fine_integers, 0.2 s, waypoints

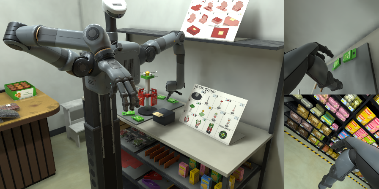R 525 -303 520, 0 0 -100, 100 0 0, 96, tips 17 -13 122, 29 106 123, 6 107 125, -18 107 121. L -84 626 132, -49 14 -86, 40 -84 -37, 51, tips 17 0 124, 28 -92 125, 6 -44 75, -13 -40 67. Base. Camera 1100 -736 806, -70 63 -35, 67 74 -1
52454,-30338,52024,-22205,-22210,-9,9600,1684,-1271,12193,2906,10596,12350,560,10700,12461,-1797,10679,12108,-8396,62582,13177,-26938,-7226,6592,5085,1672,-40,12359,2767,-9182,12506,560,-4368,7468,-1310,-4017,6652,0,0,0

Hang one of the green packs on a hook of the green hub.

52491,-30324,52076,-22210,-22213,-8,9600,1682,-1267,12195,2905,10593,12351,560,10697,12462,-1797,10676,12109,-14608,68655,12483,-27083,-1447,10703,5135,1682,-47,12361,2765,-9200,12505,560,-4369,7478,-1317,-4017,6631,51,0,-6
